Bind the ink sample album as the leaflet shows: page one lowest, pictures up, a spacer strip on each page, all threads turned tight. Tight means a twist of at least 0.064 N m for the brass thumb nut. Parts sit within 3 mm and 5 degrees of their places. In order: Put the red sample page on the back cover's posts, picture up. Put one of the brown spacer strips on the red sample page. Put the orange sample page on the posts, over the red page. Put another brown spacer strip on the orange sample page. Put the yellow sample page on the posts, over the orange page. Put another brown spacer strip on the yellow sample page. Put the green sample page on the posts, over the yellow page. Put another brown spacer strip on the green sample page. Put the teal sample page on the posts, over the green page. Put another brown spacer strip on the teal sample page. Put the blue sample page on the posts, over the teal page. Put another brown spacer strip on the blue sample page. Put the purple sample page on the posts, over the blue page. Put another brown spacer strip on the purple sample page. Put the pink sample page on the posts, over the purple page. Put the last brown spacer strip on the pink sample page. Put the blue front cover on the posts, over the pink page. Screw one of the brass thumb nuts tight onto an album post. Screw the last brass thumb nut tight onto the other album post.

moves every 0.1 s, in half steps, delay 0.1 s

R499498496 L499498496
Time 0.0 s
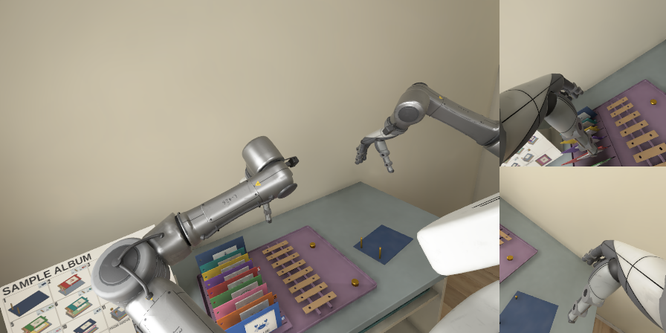C523 R593601448500600500457500590104t509490633i525612635m507613635r489613631e674592396 L491602408500600500543500410103t509510633i525388635m506387635r489387631e435576330

R499494496 L499496496
R499488498e497492503 L499488498e501492502
R499478498e497482503 L499478498e501482502
R499468496e497472503 L499468496e501472502
R499460496e497466503 L499460496e501466502
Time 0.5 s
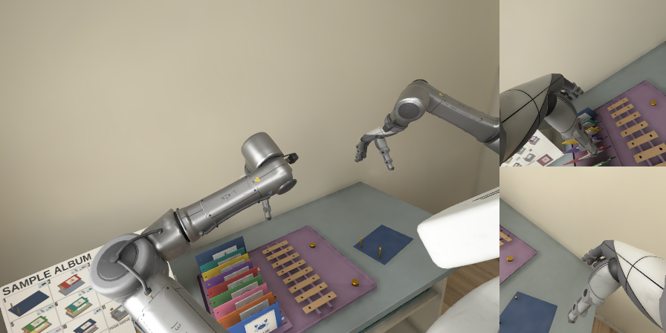C523 R593598448500600500457500590104t509490633i525612635m507613635r489613631e673590396 L491599409500600500543500410103t509510633i525388635m506387635r489387631e435574330

R499450496e495460505 L499452496e503460503
R499446496e493458506 L499448496e503458503
R499452496e495460505 L499452496e501460502
R499454498e497460503 L499454498e501458502
R499456498e497460503 L499456498e501460502
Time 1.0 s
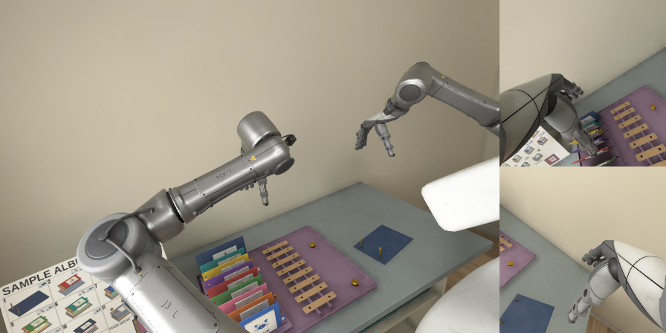C523 R593586448500600500457500590104t509490633i525612635m507613635r489613631e673579397 L491587408500600500543500410103t509510633i525388635m506387635r489387631e435563330

R499458496e497462503 L499460496e501462502
R499458496e497462503 L499460496e501464502
R499458496e495462504 L499458496e501464502
R499458496e495464504 L499460496e501464504
R499460496e497464503 L499462496e501464502
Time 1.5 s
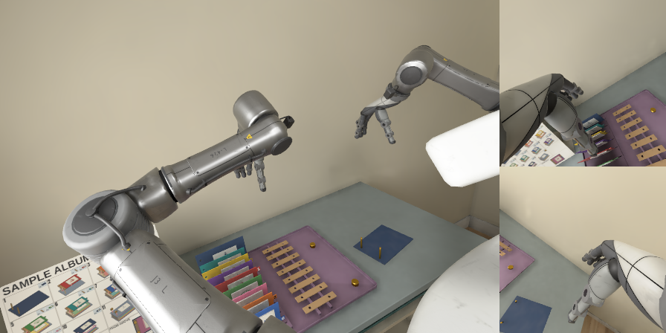C523 R593575448500600500457500590104t509490633i525612635m507613635r489613631e673568396 L491576408500600500543500410103t509510633i525388635m506387635r489387631e435552330

R499460496e497464503 L499460496e501464502
R499460496e497464503 L499460496e501466504
R499456496e495462505 L499458496e501462504
R499454496e495460505 L499456498e501460502
R499458496e497460503 L499458498e501460502
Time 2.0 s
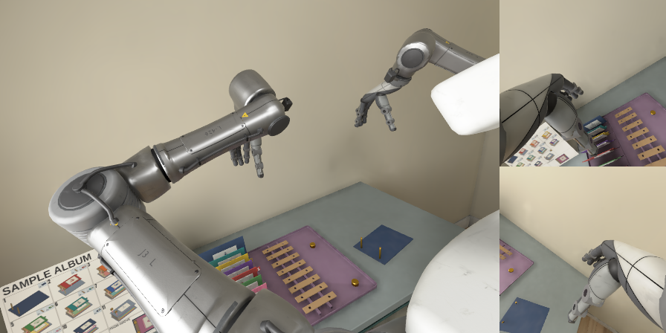C523 R593564448500600500457500590104t509490633i525612635m507613635r489613631e673558397 L491565408500600500543500410103t509510633i525388635m506387635r489387631e435542330

R499458496e497462503 L499458496e501462502
R499458498e495462504 L499458496e501462502
R499458498e495462504 L499458496e501464502
R499460496e495464504 L499460496e501466502
R499462496e495466505 L499462496e501468502
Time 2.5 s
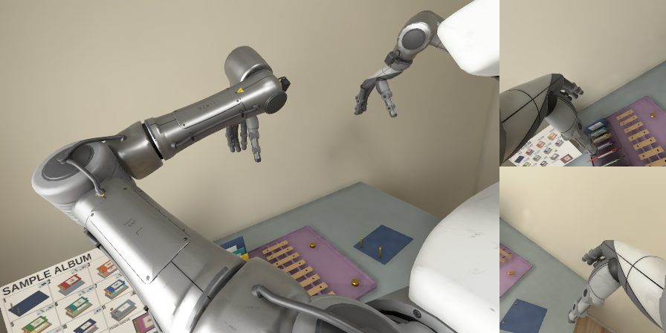C523 R593553448500600500457500590104t509490633i525612635m507613635r489613631e673547396 L491554408500600500543500410103t509510633i525388635m506387635r489387631e435530330

R499462496e497466505 L499464496e501468502
R499462496e497466503 L499464496e501466502
R499462496e495466505 L499464496e501466502
R499464496e497468503 L499464496e499468502
R499472496e501468502 L499472496e499472502
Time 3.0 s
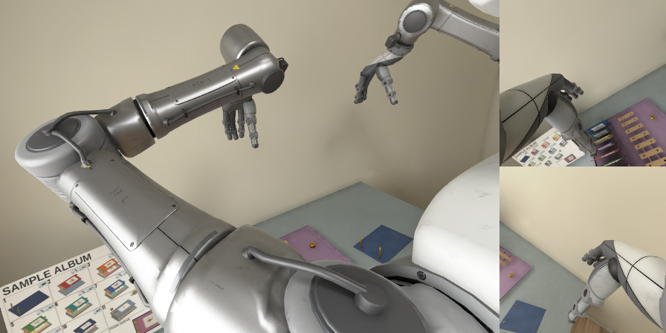C523 R593544448500600500457500590104t509490633i525612635m507613635r489613631e673537396 L491545408500600500543500410103t509510633i525388635m506387635r489387631e435521330

R499482496e499480502 L499482496e499482502
hold
hold
hold
hold
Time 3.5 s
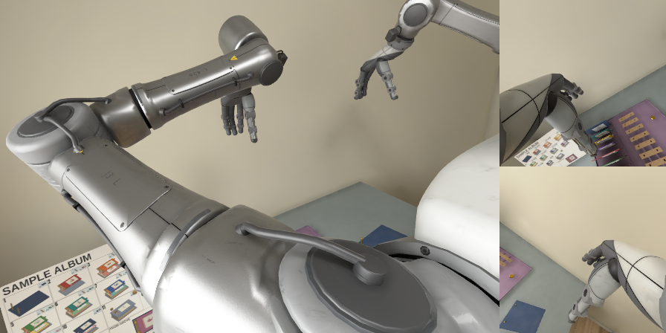C523 R593541448500600500457500590104t509490633i525612635m507613635r489613631e674532396 L491542408500600500543500410103t509510633i525388635m506387635r489387631e435516330

hold
hold
B499495504
B498488510
B497480517
B496472523
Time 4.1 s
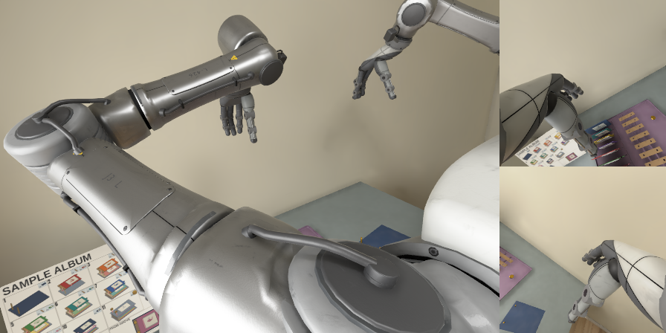C523 R592541449500600500455500589104t509490633i525612635m507613635r489613631e674532398 L491542407500600500545500411103t509510633i525388635m506387635r489387631e436516329

B495464530
B495457535
B494451540
B494446545
B494442548
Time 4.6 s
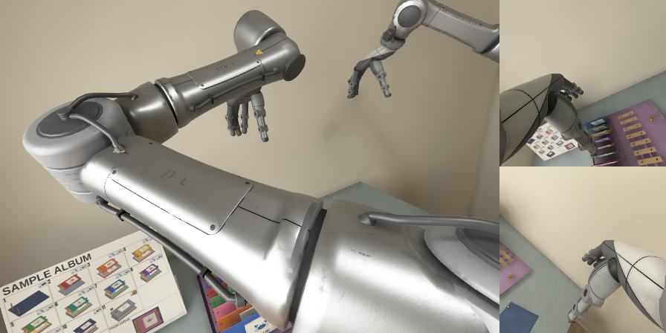C523 R591541458500600500444500583104t509490633i525612635m507613635r489613631e679532416 L496542404500600500556500417103t509510633i525388635m506387635r489387631e450516320

B493438551
B493436553
B493435554
B493435553
B493435553
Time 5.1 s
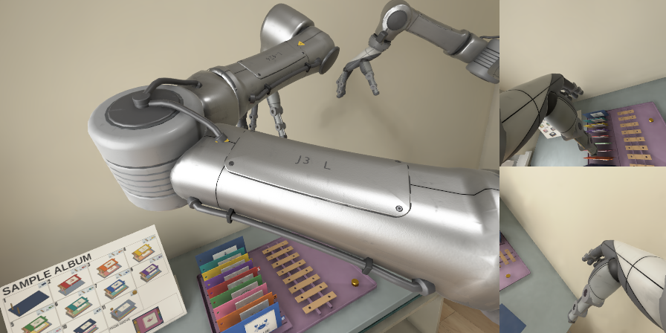C523 R588541472500600500429500571104t509490633i525612635m507613635r489613631e681532447 L505542401500600500571500429103t509510633i525388635m506387635r489387631e475516309

B493437552
B493441549
B494446545
B494450541
B494456536
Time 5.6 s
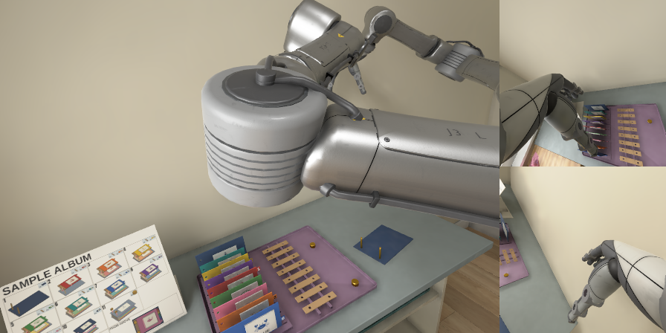C523 R582541484500600500418500557104t509490633i525612635m507613635r489613631e678532477 L513542399500600500582500443103t509510633i525388635m506387635r489387631e501516303

B495463531
B496470525
B497478518
B498486511
hold
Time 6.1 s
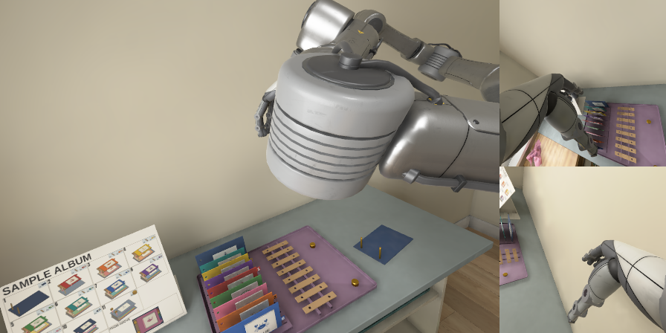C523 R578541490500600500413500549104t509490633i525612635m507613635r489613631e673532493 L518542399500600500587500451103t509510633i525388635m506387635r489387631e516516301

hold
hold
R490508486499502502500t500503501i500497501m500497500r500497500
R479520477497504505500t501507501i500493501m500493500r500493500
R457538458493508506500t501509500i500491500m500490500r500491500
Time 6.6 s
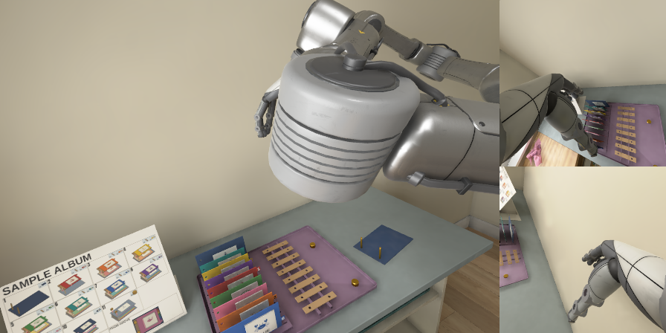C523 R576542488499600499413500549102t509492634i525610636m507611635r489611631e673533495 L517542398500600500587500451103t509510633i525388635m506387635r489387631e517516302

R439554438490512509500t502510500i500490499m500490500r500490500
R425562426491514511500t502509500i500491499m500490500r500490500
R421564421491514513500t502510500i500491500m500490500r500489500
R421564421489514513500t502510500i500491500m500489500r500489500
R424564424489514513500t502510500i500490500m500489500r500490500
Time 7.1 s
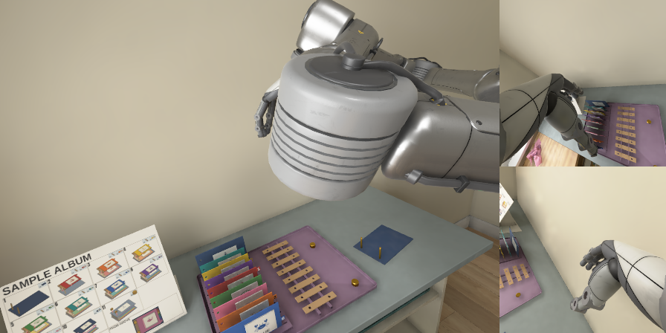C523 R558558471490599491419497559069t512508634i525594635m506594635r489594631e658541495 L517542398500600500587500451103t509510633i525388635m506387635r489387631e517516302

R426566423489514513500t502510500i500489500m500489500r500490500e415558485
R424566424489514513500t502510500i500489500m500490500r500490500
R422566423491514513500t501509500i500489500m500490500r500489500
R422566423491514513500t501509500i500490500m500490500r500489500
R424566422489514513500t501509500i500490500m500489500r500489500
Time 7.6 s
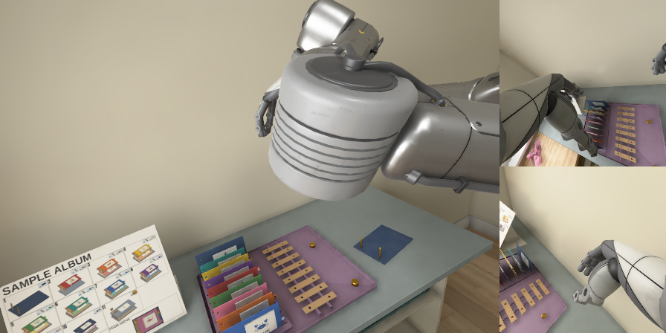C523 R536576450477596484428495570036t514524634i525576635m506576635r489576631e636554490 L517542399500600500587500451103t509510633i525388635m506387635r489387631e517516302

R424568424490516515500t502510500i500495500m500495500r500495500e422568454
R424568424490516515500t501505500i500495500m500495500r500495500
R424568424489514513500t500503500
R424568424491514513500i500499500m500499500
R422568424491516513500t501508498i500496499m500498499e432560430
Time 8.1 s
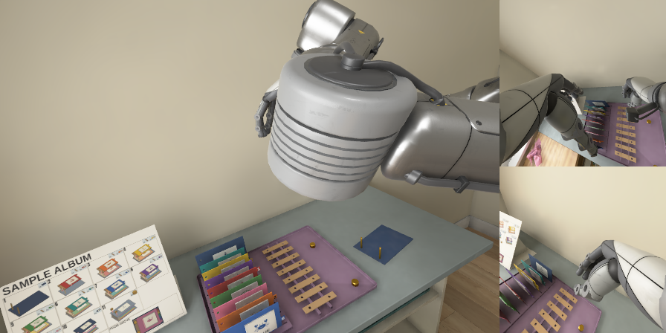C523 R515594430464591478439495579017t516533634i525567635m506567636r489566631e616569478 L517542398500600500587500451103t509510633i525388635m506387635r489387631e517516302

R422568424489516513500t500502500i500499500m500499500
R424568424489514513500t500504499i500497499m500498499e437526431
R425568426492514515500t499497501i500501500m500500501e432486438
R425568428492516515500t500498500m500501500e427464435
R425568428489516513500t500498501m500501500e424460424
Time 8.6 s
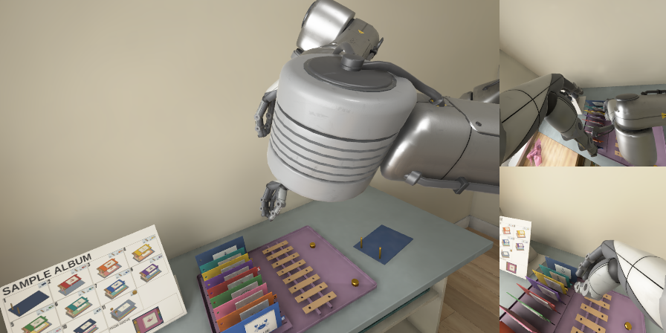C523 R494612409451584475451497587012t516537634i525565635m506565635r489566631e598577459 L517542398500600500587500451103t509510633i525388635m506387635r489387631e517516302

R428568431489514513500e428462415
R441568446493512510500e438470416
R458564462496508507500e454480426
R481550483497506505500e471486448
R495534497e483488470
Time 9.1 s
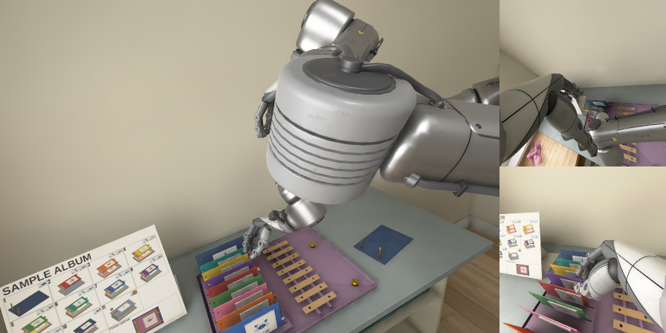C523 R477631393441577474459500591014t516535634i525565635m506566635r489566631e582569439 L517542398500600500587500451103t509510633i525388635m506387635r489387631e517516302

R501516504e492492486
R504504505
hold
hold
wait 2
R504496501
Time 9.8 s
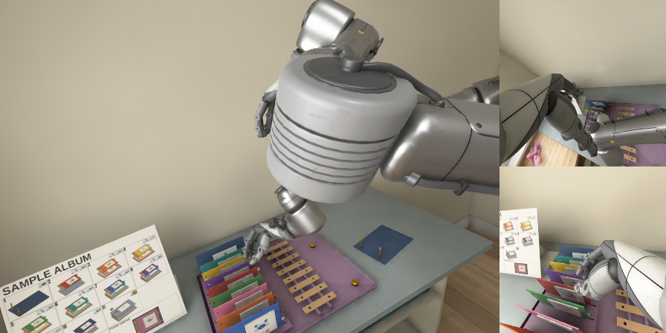C523 R477634393441576475461500592014t516535634i525565635m506566635r489566631e579567435 L517542398500600500587500451103t509510633i525388635m506387635r489387631e517516302

R507496502
hold
hold
hold
R507514496507500502500e493498483
R510530493514500506500e487498468
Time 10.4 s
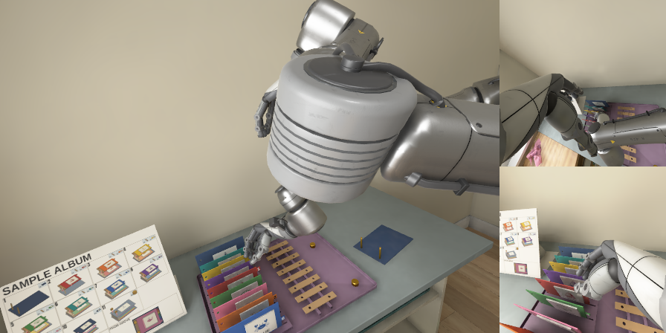C523 R477634393441576475461500592014t516535634i525565635m506566635r489566631e580567435 L517542398500600500587500451103t509510633i525388635m506387635r489387631e517516302

R509532493512500505500e486500466
R505528496e490506474
R502522501e495506481
R502518501e496506485
R503512503e497506488
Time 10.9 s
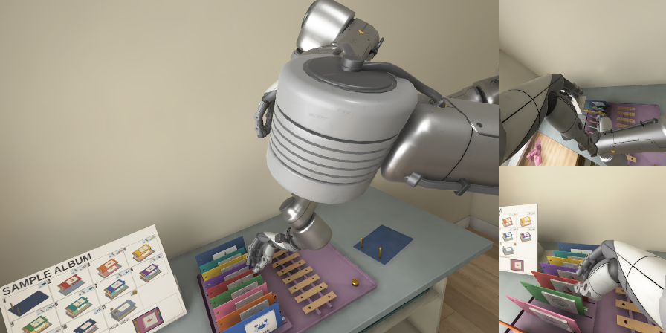C523 R478642392439576480461492592014t516535634i525565635m506566635r489566631e577566430 L517542398500600500587500451103t509510633i525388635m506387635r489387631e517516302

R502510508498500499500
R502512506
R501514504
R502510501
hold
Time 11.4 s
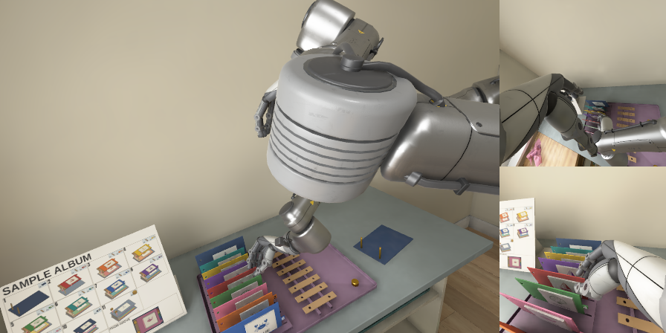C523 R478646393439576479460494592014t516535634i525565635m506566635r489566631e577568428 L517542398500600500587500451103t509510633i525388635m506387635r489387631e517516302

hold
hold
Rt501504500i500498500m500497500r500496500
Rt501506500i500496500m500495500r500495500
Rr500494500
Rt501505500i500496500m500495500r500494500
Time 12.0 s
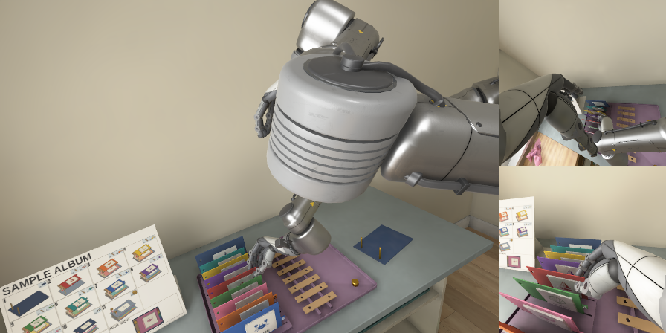C523 R478647393439576479460494592008t517539635i525564635m506563635r489563632e577568428 L517542398500600500587500451103t509510633i525388635m506387635r489387631e517516302

Rt501505500i500496500m500495500r500494500
Ri500496500m500495500
Rt500500499i500496500m500500499
Rt500503499i500499500m500499499r500499500
Rt501511497i499497499m500497499r500498500
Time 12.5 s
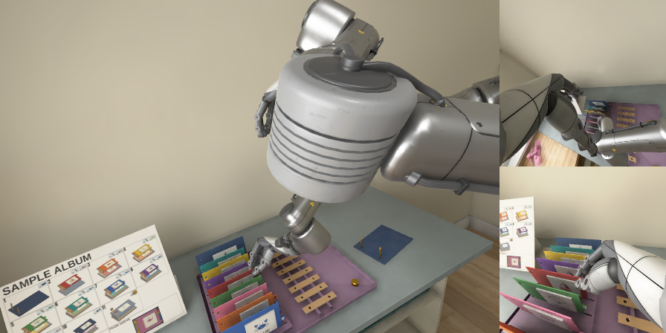C523 R478647393439576479460494592000t517542635i525558636m506559636r489555632e577568428 L517542398500600500587500451103t509510633i525388635m506387635r489387631e517516302

Rt502519494i498494497m500495498
Rt502522492i498490496m499493497
Rt502520492i498489495
R504494501t502519492m499492496r500498499
R504488501t502519492
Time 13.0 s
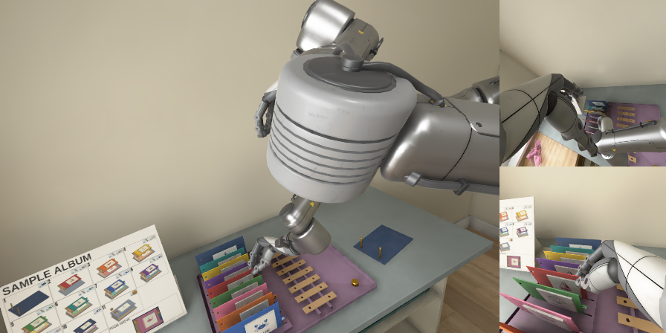C523 R478647393439577479460494592000t518546634i525558635m506559636r489554632e577568428 L517542398500600500587500451103t509510633i525388635m506387635r489387631e517516302

R502474501t502519492
R502454501t502519492r500499500
R502426501t501519492
R502404501t501519493
R505390503498500501500t501519493
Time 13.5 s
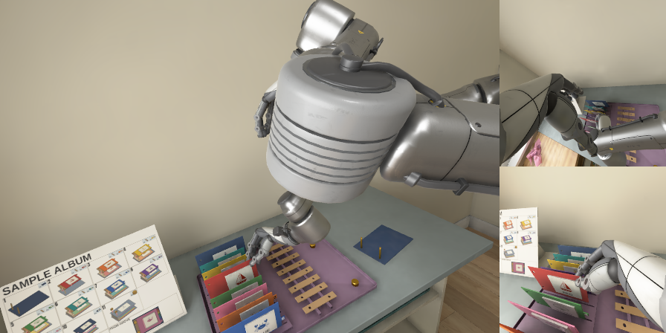C523 R478635393439576479461493592000t518546634i524559635m506558635r489553632e577562431 L517542398500600500587500451103t509510633i525388635m506387635r489387631e517516302

R512388505496500499500t501519493
R531402514493500498500t501519492
R557422525484498496500t501519492
R582446539477498494500t501519492
R602462550471498494500t501519493
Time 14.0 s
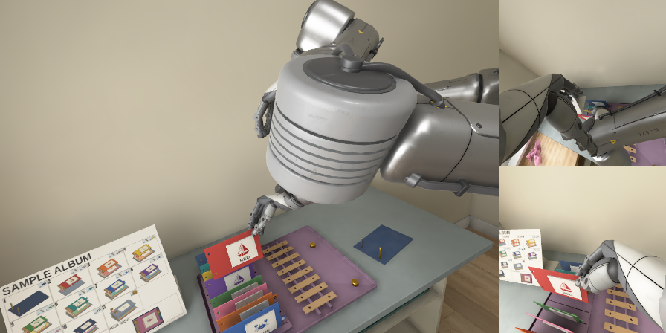C523 R486611397440576473460502592000t518546634i524559635m506558635r489553632e581545444 L517542398500600500587500451103t509510633i525388635m506387635r489387631e517516302

R613472553469496492500t501519493
R617474552469496492500t500519493
R617478552468496490500t500519492
R614476551466496491500t500519492
R614478551466496491500t500519492
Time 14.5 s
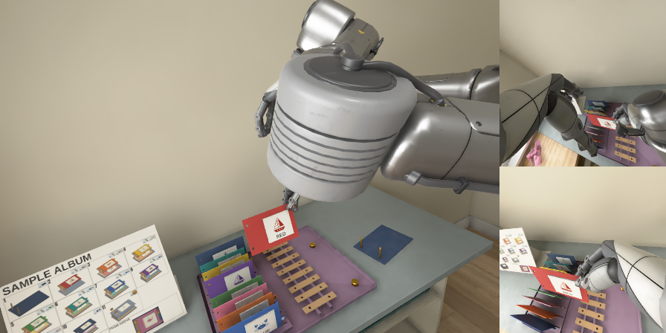C523 R515603410446569452459529587000t518546635i525559635m506558635r489553632e604539472 L517542398500600500587500451103t509510633i525388635m506387635r489387631e517516302

R614482551468496490500t500519492
R612494551467496487500t500518492
R609512548465498481500t500518492
R604534545466498474500t500518493
R598552543464496469500t500519493
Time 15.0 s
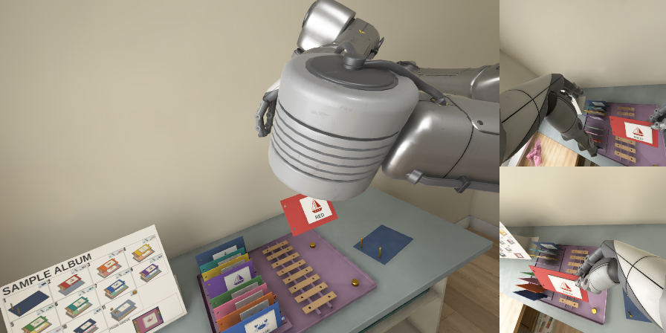C523 R544602423455558432464558573000t518545634i524559635m506558635r489553632e637538491 L518542398500600500587500451103t509510633i525388635m506387635r489387631e517516302

R596564543463496467500t499519493
R596568543463496465500t499519493
R596570543463496465500t499519493
R596570543463496467500t499519492
R595570542463496467500t499519492
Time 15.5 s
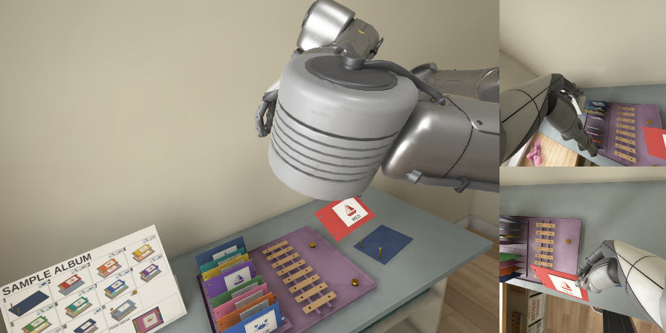C523 R570619434474545415486586550000t518545635i524559635m506558635r489553632e662545495 L517542399500600500587500451103t509510633i525388635m506387635r489387631e517516302

R590566537466498468500t499519492
R580560533469498471500t499519493
R573554529474498474500t499519493
R561548524479498477500t499519493e510524497
R551542519482498482500t499519492
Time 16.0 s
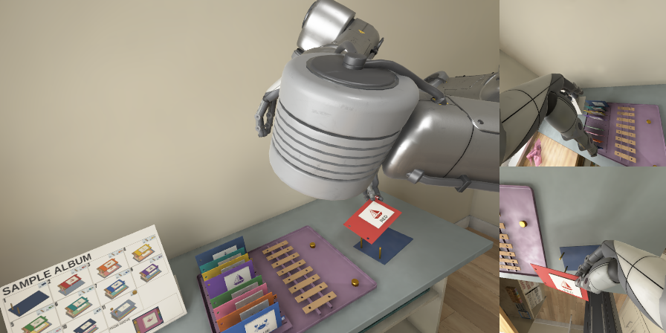C523 R592634444485525404510597524000t518545635i524559635m506558635r489553632e675556495 L518542399500600500587500451103t509510633i525388635m506387635r489387631e517516302

R539538514485498485500t498519492
R532534510488498489500t498519492
R521528507494498493500t498518493
R513522501497500497500t498518493
R506516498499500498500t498518493
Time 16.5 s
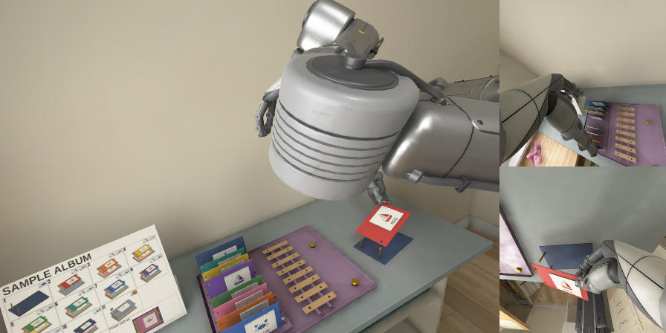C523 R601643448489516402520597513000t518545635i524559635m506558635r489553632e676561494 L518542399500600500587500451103t509510633i525388635m506387635r489387631e517516302

R503508497t498518493
R501504498t498518493
Rt498518493
Rt498518493
Rt497518493
Rt497518493
Rt497518493
Rt497518493
R499498496t497518493
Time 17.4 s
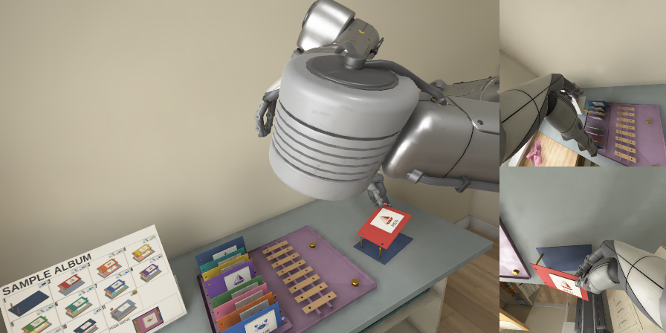C523 R601646448489516402521597513000t518545635i524559635m506558635r489553632e675563494 L518542399500600500587500451103t509510633i525388635m506387635r489387631e517516302

R498498494t497518493
Rt497518493
Rt497518493
Rt497518493
Rt496518493
R500502500497500503500t496518493
R500506500496502507500t496518493
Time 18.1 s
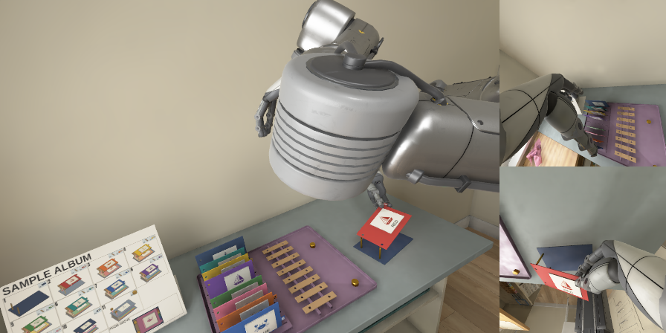C523 R601646448489516402521597513000t518545635i524559635m506558635r489553632e675563494 L518542399500600500587500451103t509510633i525388635m506387635r489387631e517516302

R502512499495502510500t496518493
R502516499493502510500t496518493
R502518499494502508500t496518493
R500516500t496518493
R501516498t496518493
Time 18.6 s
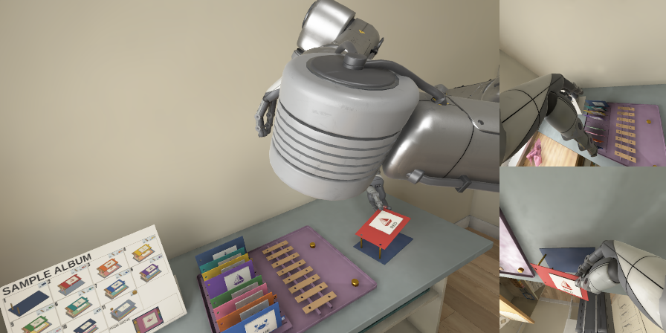C523 R601649448486510401514599508000t518545635i524559635m506558635r489553632e677568493 L518542399500600500587500451103t509510633i525388635m506387635r489387631e517516302

R501516496t496518493
R501516496t495518493
R501518498t495518492m500492496
R502522499t495518492
R501526498t495518493
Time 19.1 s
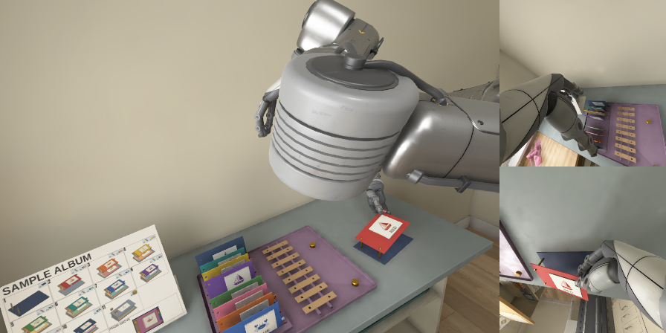C523 R601654448486509401513599507000t518545635i524559635m506558635r489553632e676572492 L517542398500600500587500451103t509510633i525388635m506387635r489387631e517516302

R501526496t495518493m500493497
R501524498t495518493
R501518498t495519492
R501512498t495519492
R501506498t495519492
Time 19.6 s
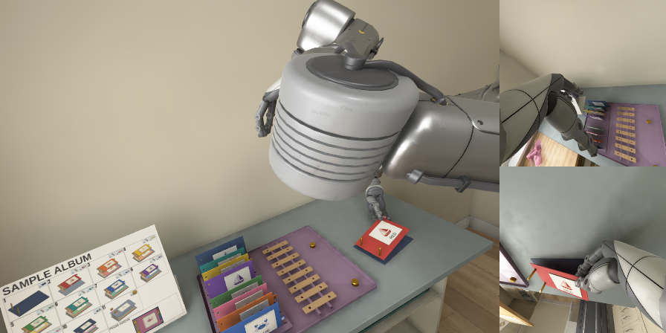C523 R601661448486509401514599507000t518545634i524558635m506557635r489553632e674576491 L518542399500600500587500451103t509510633i525388635m506387635r489387631e517516302

Rt495518493
R499498498t495518493
Rt495518492
Rt496514495i499492497m500495497
Rt498505498i500497499m500498499
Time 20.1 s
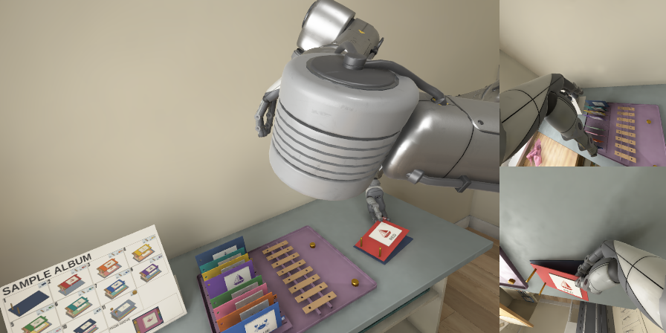C523 R601662449486509401514599508000t518545634i524558635m506557635r489553632e674577491 L518542399500600500587500451103t509510633i525388635m506387635r489387631e517516302

Rt500499500i500501500m500501500
Rr500501500
Ri500501500m500501500r500502500
Rt500500499i500501500m500501500
Rt500498500i500503500m500503500r500504500
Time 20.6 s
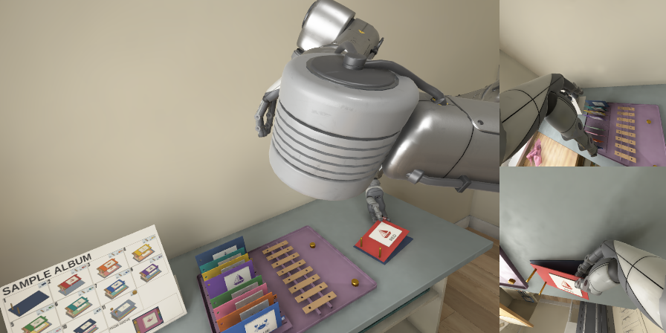C523 R601662448486509401514599508001t517543634i525560635m506559635r489554631e674577491 L518542399500600500587500451103t509510633i525388635m506387635r489387631e517516302

Rt499492500i500507500m500507500r500508500
Rt498490500i500510500m500510500r500511500
Rt498490500i500509500m500513500r500513500
Rt499494500i500505500m500515501r500510500
Ri500501500m500516501
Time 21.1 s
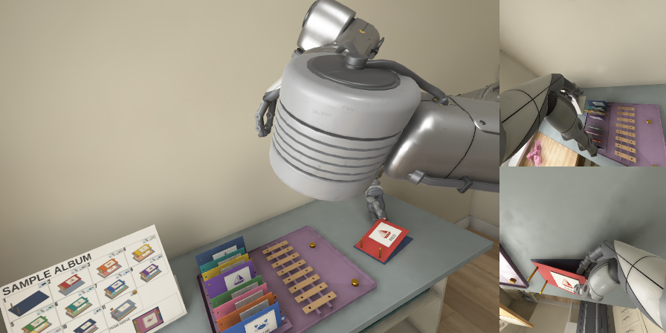C523 R600661448486510401514599508019t515532634i525571635m506563633r489568631e674577491 L518542398500600500587500451103t509510633i525388635m506387635r489387631e517516302

Rm500516502
Rm500517503
Rm501518503
Rm501519503
R506508500500500500500m501519503
R506510498506498498500m501520503
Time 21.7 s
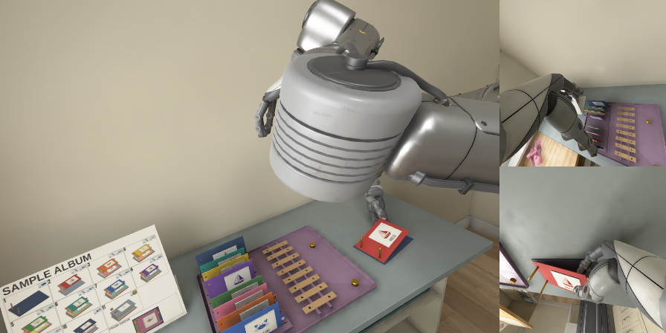C523 R600661448486510402514599509023t515530634i525571635m506567634r489572631e674576491 L517542398500600500587500451103t509510633i525388635m506387635r489387631e517516302

R506510498509498495500m501520502
R505508496514498490500m501521502e481484505
R504508493519498486500e473476508
R504506491523496485500m500519502e471472508
R508506491525494485500e467472507
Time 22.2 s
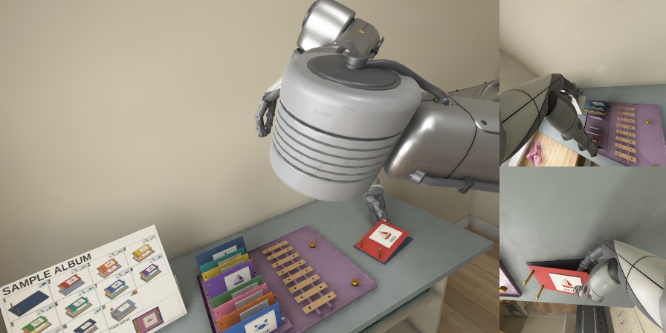C523 R600661447489523403520596521026t515530634i525571635m507573635r489572631e670571493 L517542398500600500587500451103t509510633i525388635m506387635r489387631e517516302

R514504492523494485500m500514502
R523504493521496488500m500511502
R533502493517496495500m500509502
R540498493513494502500m500507502
R540482493508494512500m500502501
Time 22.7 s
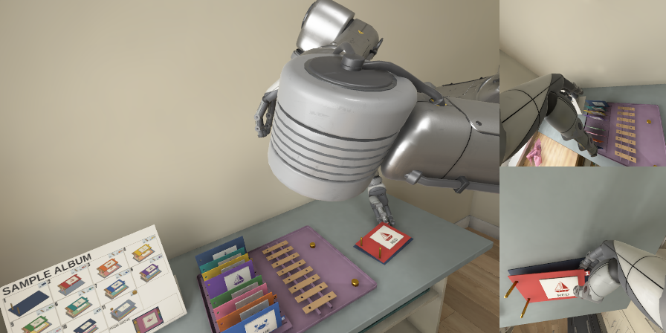C523 R604663446496544410529586541030t515530634i525571635m507581637r489572631e666563494 L517542399500600500587500451103t509510633i525388635m506387635r489387631e517516302

R532464495505496517500m499499500
R509446495506496515500m500491498
R479436491509494510500m500489498
R439448484519488507500
R407468479527484507500m500496499
